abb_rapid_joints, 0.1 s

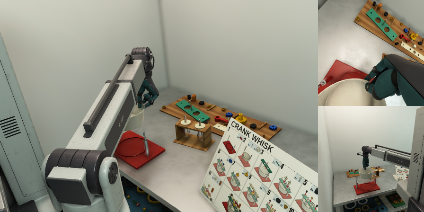R joints -44 98 135 0 -97 45, 456 444 1058, -59 1 -81, 81 0 -59, 0, tips 13 41 122, 24 51 120, 3 53 121, -8 28 65, -16 31 57. Torso joints 696. Base. Camera -70 -682 1701, 42 78 -47, 84 -53 -11
MoveAbsJ [-44.4,98.4,135.0,-0.4,-97.4,44.8], vmax, fine, tool0;
g_MoveTo 0.0;
Set_thumb [13.4,40.6,121.7];
Set_index [24.0,51.5,120.2];
Set_middle [2.7,52.5,121.3];
Set_ring [-7.8,28.3,65.0];
Set_little [-16.3,31.1,56.5];
Set_torso [696.3];
Set_base [0.0,0.0,0.0];

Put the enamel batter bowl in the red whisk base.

MoveAbsJ [-44.2,94.8,132.3,0.1,-93.9,44.7], vmax, fine, tool0;
Set_thumb [19.0,70.6,104.7];
Set_index [20.5,40.2,115.6];
Set_middle [5.1,39.6,114.7];
Set_ring [-8.2,28.3,63.9];
Set_little [-16.4,30.4,58.3];
Set_base [0.2,-0.1,0.0];
